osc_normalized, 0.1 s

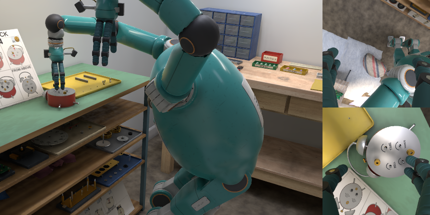R 566 -94 85, 1 0 -100, -50 86 0, 103, tips 0 -61 146, 12 59 147, -12 59 147. L 248 362 328, 0 0 -100, 0 -100 0, 126, tips 0 75 145, 12 -74 147, -12 -74 147. Base. Camera 14 1334 559, 8 -93 -36, -99 -11 6

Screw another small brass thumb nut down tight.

[0.000, 0.008, -0.001, -0.002, 0.001, 0.187, -0.38, 0.000, 0.011, -0.001, 0.000, -0.022, -0.001, 0.000, -0.014, -0.001, 0.000, 0.000, 0.000, 0.000, 0.000, 0.000, -1.00, 0.000, 0.000, 0.000, 0.000, 0.000, 0.000, 0.000, 0.000, 0.000, 0.000, 0.000, 0.000]
